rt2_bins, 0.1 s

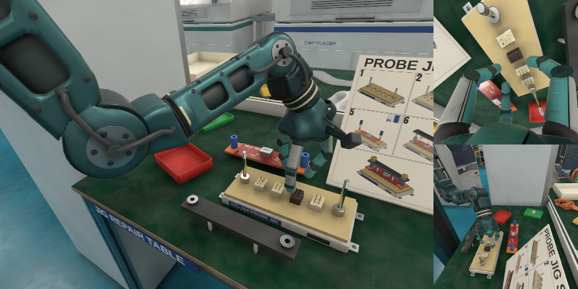R 424 -255 83, 1 0 -100, -42 91 0, 53, tips 0 -18 155, 44 25 152, -31 18 157. Base. Camera 9 -303 408, 73 42 -53, 46 -89 -8

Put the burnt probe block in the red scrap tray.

0 128 127 128 128 128 128 175 128 130 128 128 128 128 129 127 128 128 128 128
